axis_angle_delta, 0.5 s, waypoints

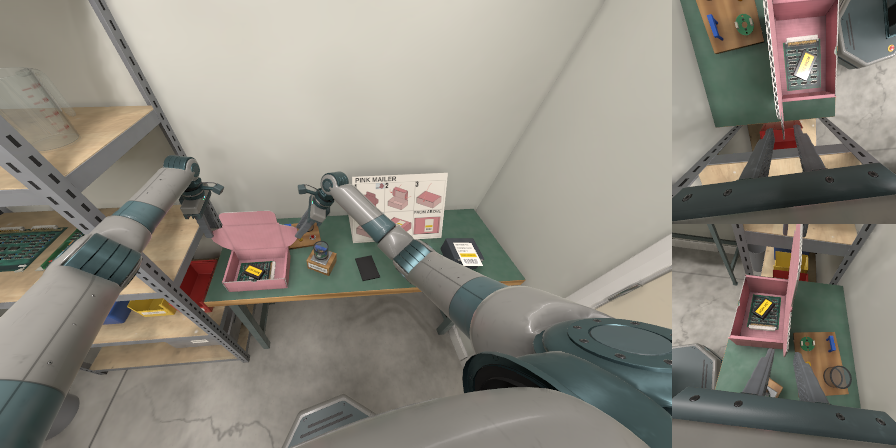R 727 -70 993, 15 51 -85, 96 -29 0, 36. L 805 243 1021, 1 8 -100, -98 18 1, 36. Base. Head -18 46. Camera 135 -24 1636, 66 -21 -72, -31 -95 0

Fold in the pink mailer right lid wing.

right position: 0.4 1.3 -2.2; rotation: -0.08 0.66 0.74 0.1
left position: 0.1 0.1 -2.5; rotation: -0.99 0.11 0.00 4.8
base: 0.0 0.0 0.0
